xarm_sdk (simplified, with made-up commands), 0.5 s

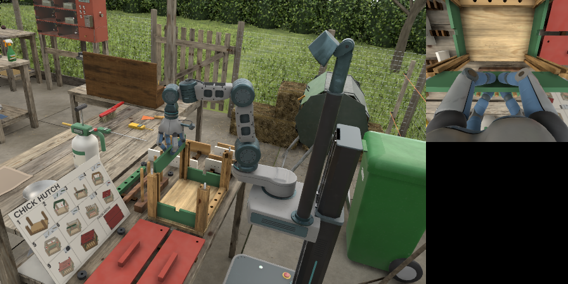R 548 111 261, -1 0 -100, 70 71 -1, 15, tips 0 -17 156, 17 0 156, 0 17 156, -17 0 156. Base. Camera 4 1245 950, 26 -85 -45, -94 -33 8
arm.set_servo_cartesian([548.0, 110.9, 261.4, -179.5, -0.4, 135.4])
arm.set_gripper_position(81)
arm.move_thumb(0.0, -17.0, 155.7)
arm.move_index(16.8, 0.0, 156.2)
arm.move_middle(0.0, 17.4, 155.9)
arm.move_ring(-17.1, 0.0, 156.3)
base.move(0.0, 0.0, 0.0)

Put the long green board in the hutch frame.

arm.set_servo_cartesian([547.6, 110.4, 171.4, -179.5, -0.4, 135.4])
arm.set_gripper_position(4)
arm.move_thumb(0.0, 4.0, 143.5)
arm.move_index(-16.2, -1.0, 132.2)
arm.move_middle(0.0, -15.2, 133.1)
arm.move_ring(16.9, -1.0, 131.3)
base.move(0.1, 0.0, 0.0)
